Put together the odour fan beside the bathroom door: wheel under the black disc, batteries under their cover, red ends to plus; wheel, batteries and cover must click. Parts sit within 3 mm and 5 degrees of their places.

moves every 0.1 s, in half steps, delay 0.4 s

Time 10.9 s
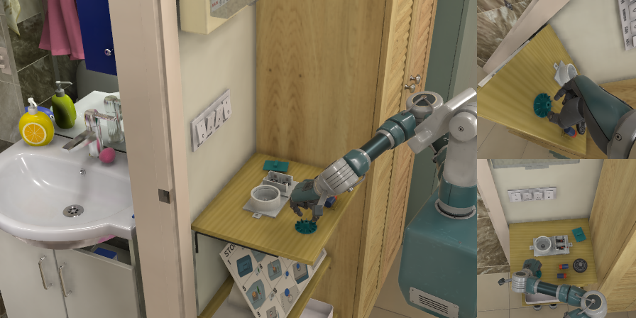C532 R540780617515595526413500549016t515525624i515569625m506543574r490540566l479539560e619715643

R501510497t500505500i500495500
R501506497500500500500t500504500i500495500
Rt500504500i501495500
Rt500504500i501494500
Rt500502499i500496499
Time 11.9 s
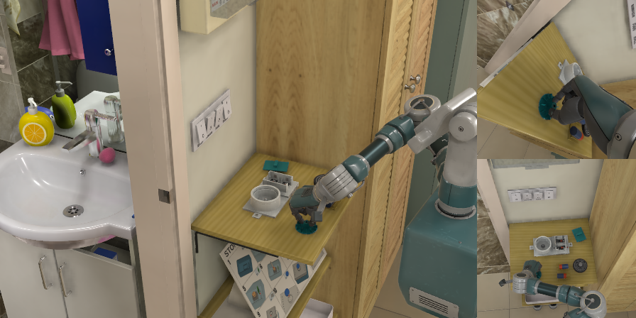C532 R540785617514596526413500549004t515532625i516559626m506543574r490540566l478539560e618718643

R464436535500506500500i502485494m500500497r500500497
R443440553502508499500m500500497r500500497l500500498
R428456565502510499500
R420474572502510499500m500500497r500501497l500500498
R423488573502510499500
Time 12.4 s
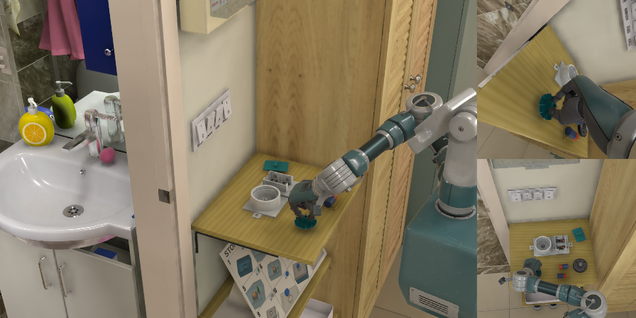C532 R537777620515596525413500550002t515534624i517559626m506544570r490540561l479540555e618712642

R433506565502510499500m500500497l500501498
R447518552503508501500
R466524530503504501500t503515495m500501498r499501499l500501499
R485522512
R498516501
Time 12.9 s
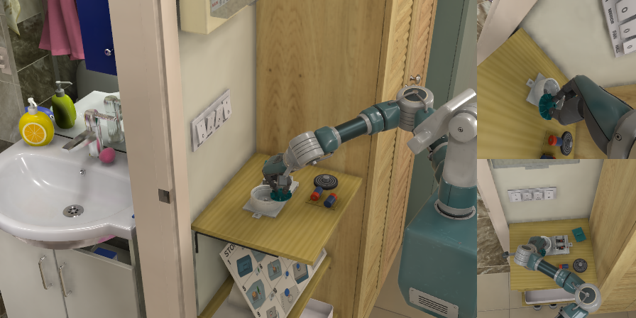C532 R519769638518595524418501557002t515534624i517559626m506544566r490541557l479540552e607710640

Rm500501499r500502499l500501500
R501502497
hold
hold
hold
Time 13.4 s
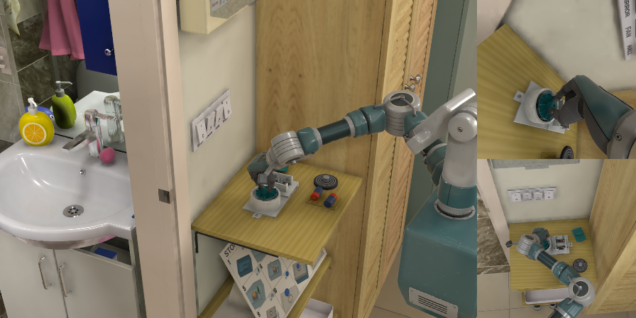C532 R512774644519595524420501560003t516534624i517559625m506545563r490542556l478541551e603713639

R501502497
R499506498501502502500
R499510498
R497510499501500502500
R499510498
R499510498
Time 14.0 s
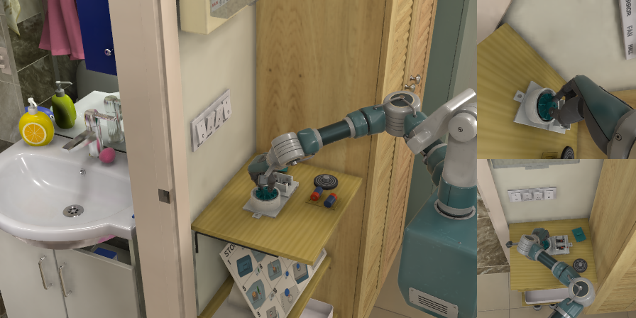C532 R512775644519595525420500560003t516534624i517559625m506545563r490543556l478542551e603713639

R501510497501500502500
R501510497
R501510497
R499510498
R499510498
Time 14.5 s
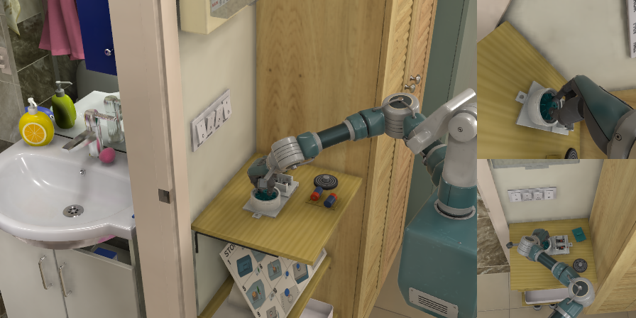C532 R512778644517595525420499560003t516534624i517559625m506545563r490543556l478542551e602715639

R501510497
R503516497t501508497i501492497
R502522495t501509497i501491497
R502526495
R502530495
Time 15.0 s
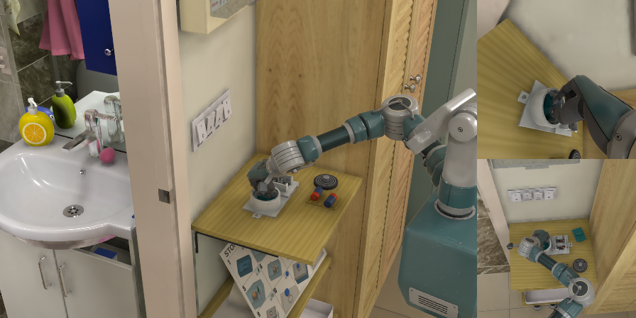C532 R511780644517595525420498560000t515539623i518553624m506545563r490543556l478542551e602716639

R505536496
R507540495
R508544497
R508548497
R498502501500500500500
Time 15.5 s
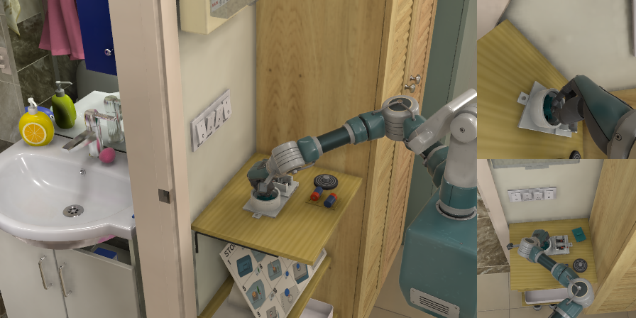C532 R511780644515595526420497560000t512538623i517552623m506545563r490543556l478542551e602717639

hold
hold
Rt504513496
hold
hold
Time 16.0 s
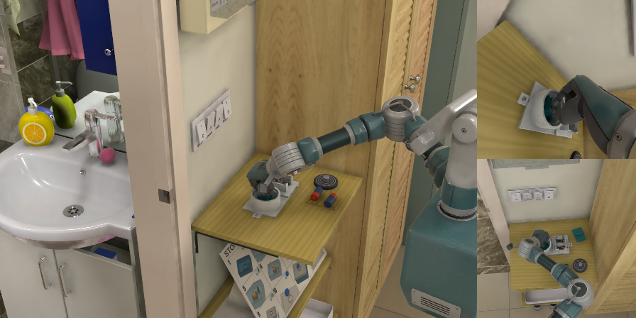C532 R511780645515595526420496560000t512537623i518550623m506545563r490543556l478542551e602717639

R502502495
R506500493t504510497i500498499m500499501r500499501l500499501
R504498494t504500499i499507501m500498504r500498504l500500503
R502496495t503491501i498514502m500497508r500499506l501498507
Rt503489501i498516502m500499506r500498506l501499504
Rt501488502m500500504r500499503
Rt500494501m500500502r500500502l500500502
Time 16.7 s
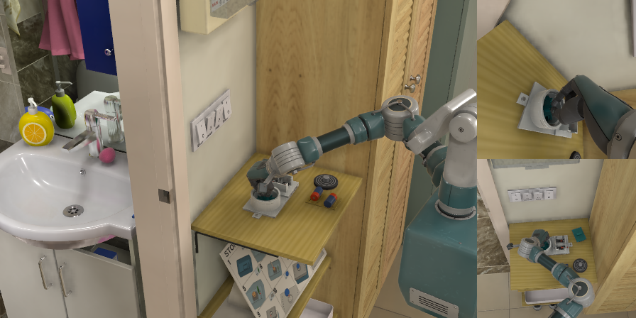C532 R511780644515595526420496560000t512538623i517551623m506545563r490543556l478541552e602716639

Rt500499500m500500502r500500502
R501496497t500501500m500500502
R501484497m500500502r500500502
R504472499i500499500m500500502r500500502l500499501
R514464503500502500500m500501502
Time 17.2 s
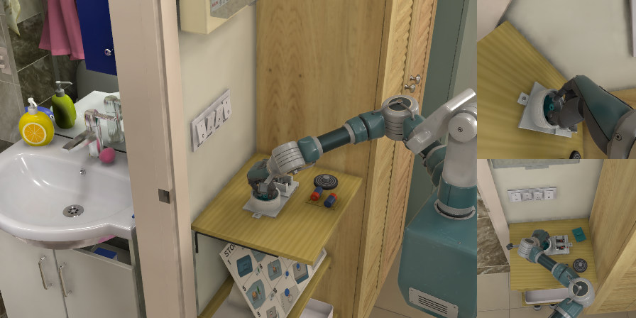C532 R511780644515595526420496560014t515526624i515567625m507543571r490541563l478540557e602716640

R530462512499506498500t500497500i500502500l501499501
R553466529499510498500
R575474542500514500500
R588484548500516500500
R593492549499518498500
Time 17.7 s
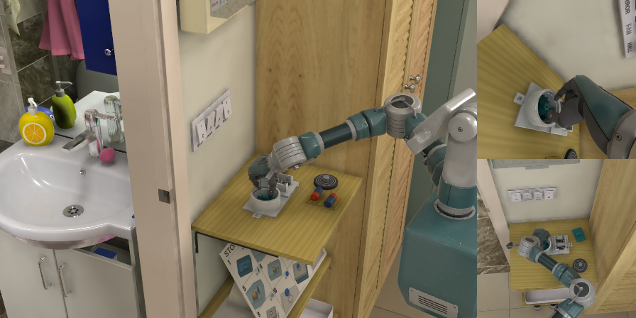C532 R513774645515595526421496561013t515527624i515567625m507543574r490541566l478539559e606713640

R592500551499518496500
R592506551499518498500
R592512551501518497500
R588518548501516497500
R573526541501514497500
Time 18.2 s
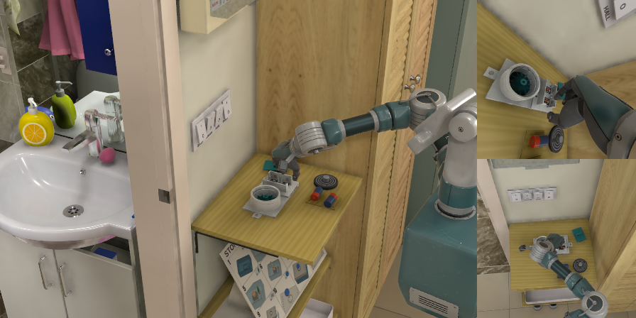C532 R534769657519595523430497571017t515524624i515569625m507544574r490541566l479539560e626714643

R556530530501510497500
R532528516501506497500
R514524503
R502514499
R499506498
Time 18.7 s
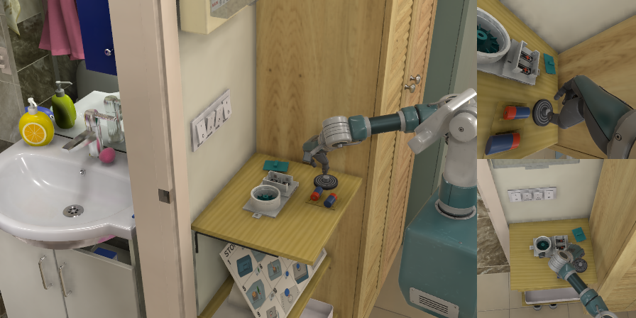C532 R555774670524595520440498580017t515524624i515569625m507544574r490541566l479539560e643718642

hold
hold
hold
R502504499498500501500
R501510502e500498500
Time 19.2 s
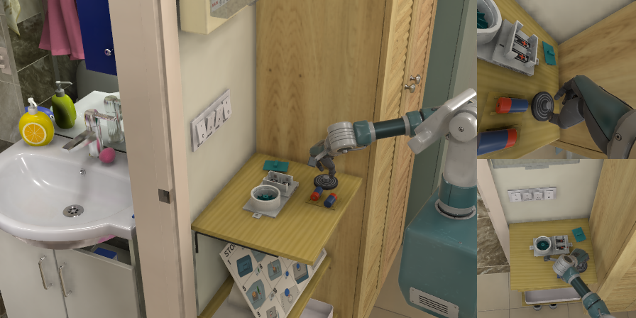C532 R558779671525595520442498581017t515524624i515569625m507544574r490541566l479539560e643719642

R501514502e500494500
R500514500t500504500i500498500e498502501
R500514500500500500500t500506500i500496500e498506501
R502512499
R501508497t500505500i500496500
R500504496t500504500i500496500
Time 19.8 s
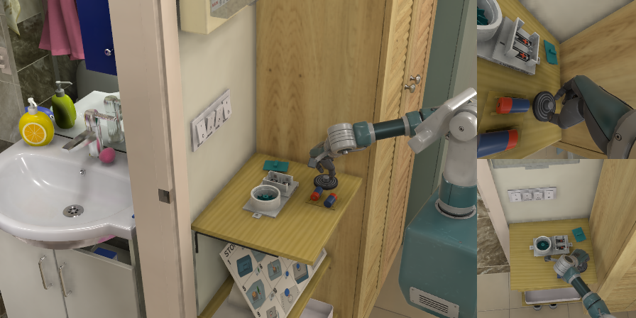C532 R558781672525595519442499581017t515524624i515569625m507544574r490541566l479539560e643719642

Rt500504500i500496500
Rt500504500i500496500
Rt500502499i500497499
Rt501509497i501491497m500500498r500500498l500500498
R499496498t502516494i503484494m500500497r500500497l500500497
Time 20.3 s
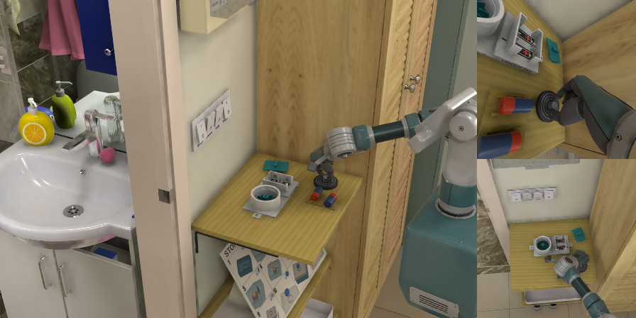C532 R558784672525595519442499581007t515531624i516564625m507544574r490541566l479539560e643719642

R499486498t502518494i503483494m500500497l501500497
R496470495500498500500m500500497r500500497l501501497
R484450487498496501500m500500497r500500497
R468436478498494501500m500500497l500500498
R444434465498490501500m500500497r500500497l500500498
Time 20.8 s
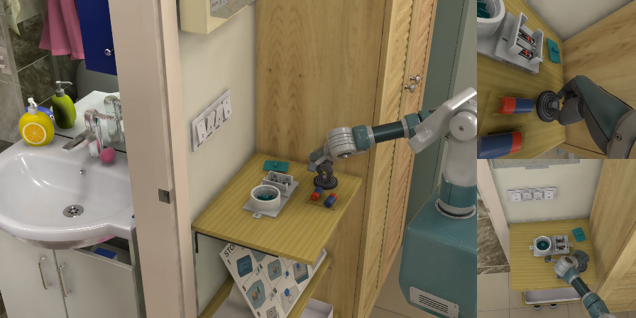C532 R558783672525595519442499581004t515534624i516562625m507544572r490541563l479539557e643719642

R428444456496488501500
R417458450494486502500m500500497r500501497l500501498e435474503
R414470446494484502500
R413480445497482503500m500500497r499501498l500501498
R413490443497482503500
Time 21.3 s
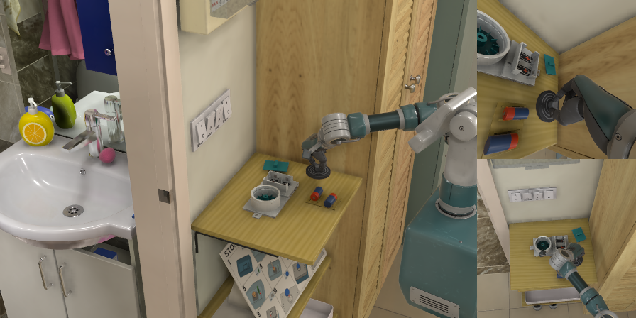C532 R547769666522596518436500577004t515533624i516561625m507544568r490540559l479540554e636715643

R411498443497484503500
R414506446497484503500m500501498r500501499l500501499
R428516454497486503500
R446522463497488503500
R468524478
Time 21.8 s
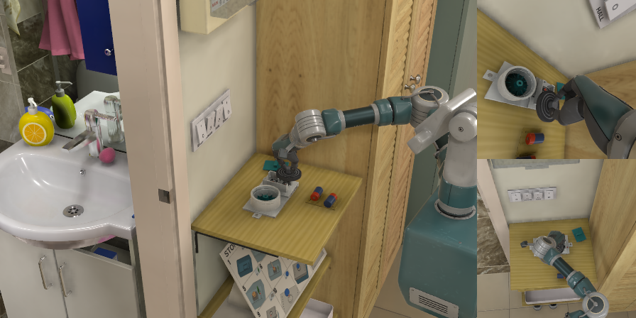C532 R524765652518597518425502566004t515533624i516561625m507544564r490541557l478541551e616711642

R488522490
R499514496
R501504497
hold
hold
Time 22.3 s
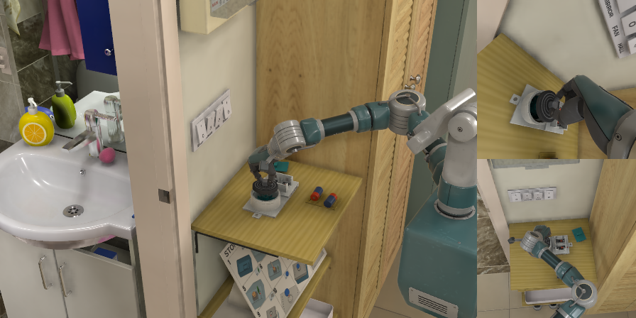C532 R511770645515597517420502560004t515533624i516561625m507545562r490542556l478542551e605713640

R501500497
hold
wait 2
R500500496
R502504493
R504506492
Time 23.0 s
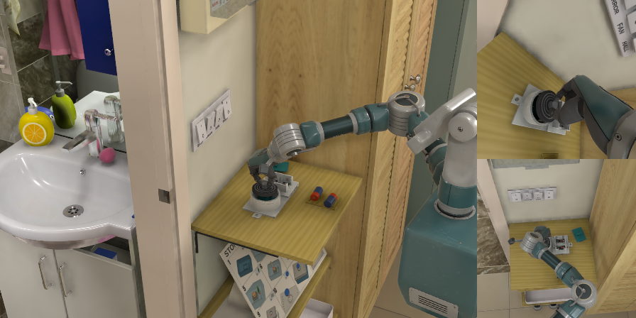C532 R512771645515597517420502560004t515533624i516561625m507545562r490542556l478542551e605713640

R502506495
R502504499
R503504503
R503504503
R503504501
R500506496506500498500
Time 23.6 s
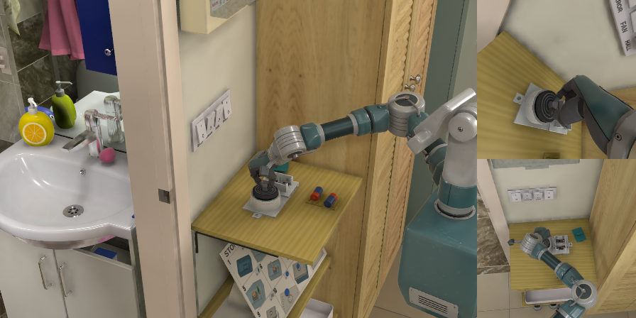C532 R512773644515597517420502560004t515533624i516561625m507545562r490542556l478542551e606714640

R497506491515500494500
R495508487518500491500
R497508491512500493500
R500508496
R501510497
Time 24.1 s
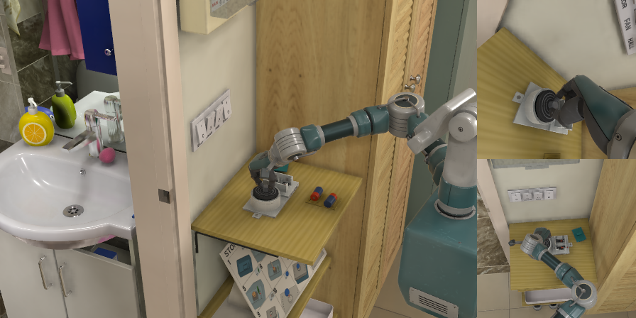C532 R512775644516596521420500560004t515533624i516561625m507545562r490542556l478542551e604714640

R501512497
R499500498500500500500
hold
R501500497
hold
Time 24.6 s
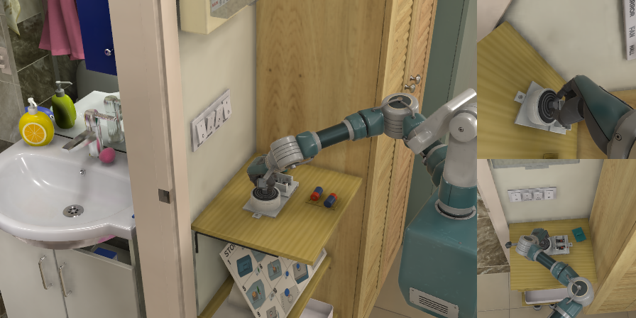C532 R512776644519595527420499560004t515533624i516561625m507545562r490542556l478542551e601714639

Rt503518494r500501499
R501500497
Rt503513496i502488496
R503498497t501505499i501496499r500499500
Rt500499500i500501500
R503496497i500501500
R501494497t500498500i500501500
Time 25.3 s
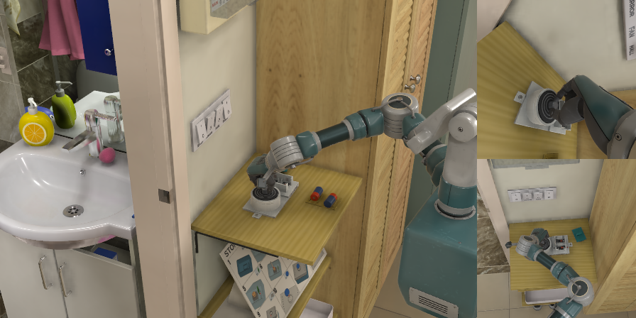C532 R512775644519595527420499560005t515533624i516561625m507545562r490543556l478542551e601714639

R501494497t500498500i500502500
Rt500496500i500503500
Rm500500501r500500501l500500501
Rt500497500i499502500m500499505r500499502l500500503
R501496497t500498500m500499506r500499506l500499503
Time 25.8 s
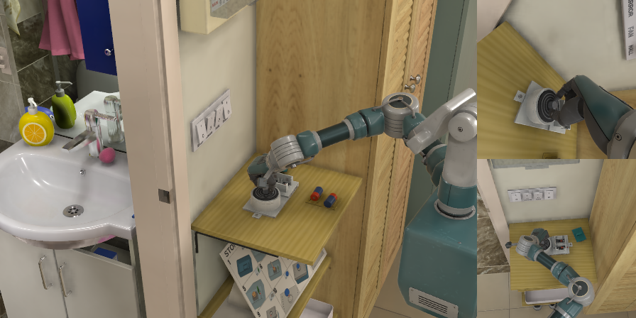C532 R512775644519595527420499560009t515531624i516564625m507545562r490542556l478542551e602714639

R501484497m499500506r500499505l501498505
R506472498i500501500m500500503l500499503
R529466498499498503500m500500502r500500502l501498504
R557468498498494505500t501497500i500503500m500500502r500500502
R587474500496492508500r500500502l501499503
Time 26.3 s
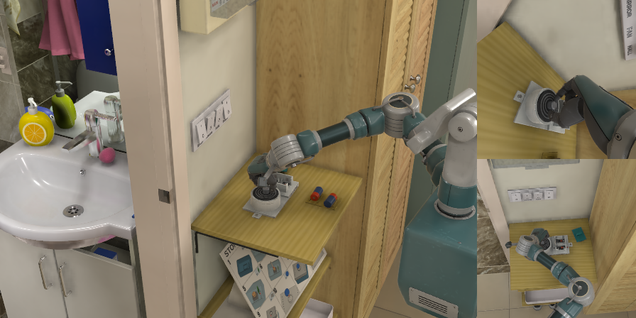C532 R512774644519595527420499560014t515527624i515567625m507544568r490541561l478541554e602713639

R606486497495492508500t500497500m500500502r500500502
R614496496495492510500m500500502r500500502
R614506496497490510500m500500502r500500502
R612518497496490508500m500500502
R606530497496492508500
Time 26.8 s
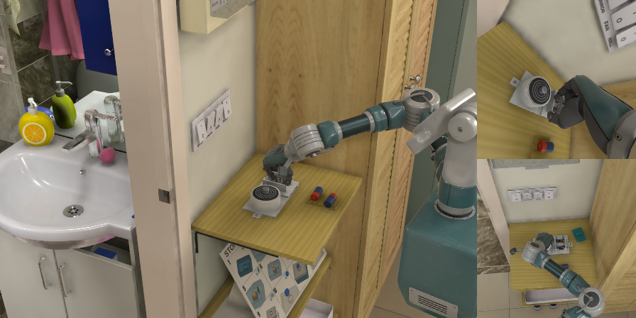C532 R528767644513596525417496556018t515524624i515570625m506544571r490541564l479539559e622713643

R585542499496494508500
R561548499498494505500
R533542498
R514532497
R503518497
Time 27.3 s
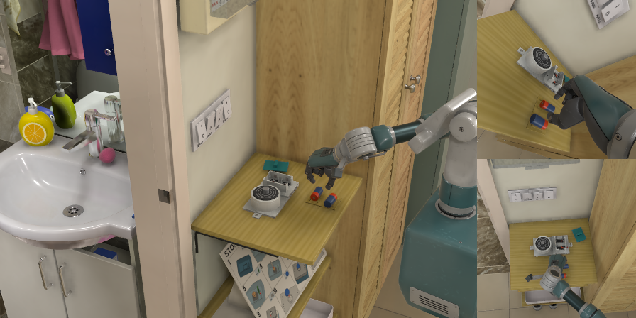C532 R555772644502597524414490550019t515523624i515571625m507544574r490541566l479539559e657720638

R501508497
hold
hold
hold
R500504500501500502500
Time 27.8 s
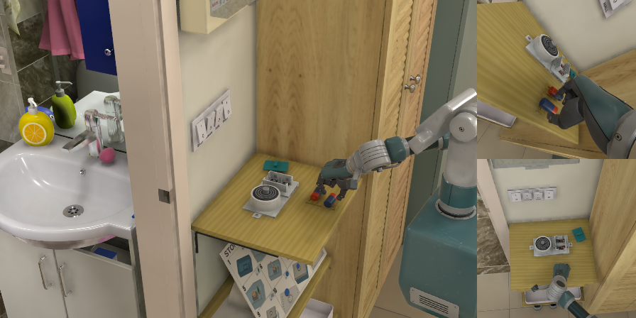C532 R560780644501597523413489548019t515523624i515571625m507544574r490541566l479539559e662722636

R499510503499500503500
R501514502
R500516500t500503500i500498500
R499514498t500505500i500496500
R499512498i500496500
R501508497t500504500i500496500
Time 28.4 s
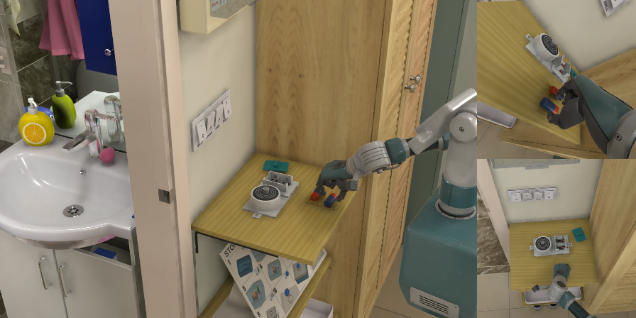C532 R560782644500597522413489549019t515523624i515571625m507544574r490541566l479539559e662723636

R501506497t500504500i500496500
Rt500504500i500496500
Rt500500499i500499500
Rt501507498i501492498m500500499r500500499l500500499
Rt501514496i502485495m500500497r500500497l500500497
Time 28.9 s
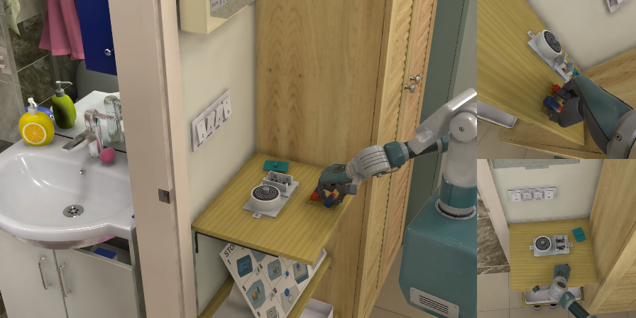C532 R560785645500597523413489549011t515529624i515566625m507544574r490541566l479539559e661723636

R501498497t502518495i503481494l501500497
R499484498i503483494m500500497r500500497
R494468500t502518494i503482494m500500497r500500497l501501497
R476448509499500503500m500500497
R456436520496498501500m500500497r500500497
R434440535494496502500m500500497r500500497l500500498e451476516
